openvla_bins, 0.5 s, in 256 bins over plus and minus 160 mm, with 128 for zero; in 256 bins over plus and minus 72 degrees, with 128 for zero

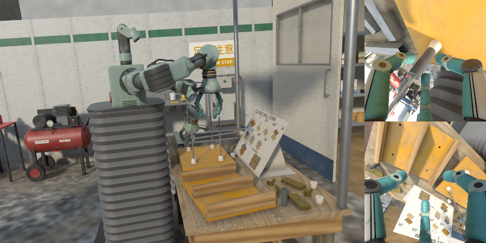R 123 -34 1186, 7 97 21, -21 -19 96, 69, tips 0 -43 147, 37 21 146, -37 21 146. L 39 110 1698, -14 73 67, 34 67 -66, 41, tips 0 28 146, 25 -14 147, -25 -14 147. Base. Camera 537, -7 -98 -21

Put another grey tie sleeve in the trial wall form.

128 128 128 128 128 128 126 128 128 128 128 128 128 128 128 128 134 55 78 123 122 125 73 128 128 128 128 128 128 128 128 128 128 128 128
